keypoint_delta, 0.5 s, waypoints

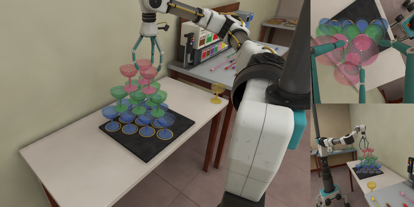R -26 398 937, 0 100 0, -22 0 -98, 98, tips 0 -56 199, 48 27 199, -48 28 200. Base. Camera 771, 0 55 84, 100 0 0

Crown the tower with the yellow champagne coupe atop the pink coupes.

R577488548507500503494500497t500500500i501500500m499501500
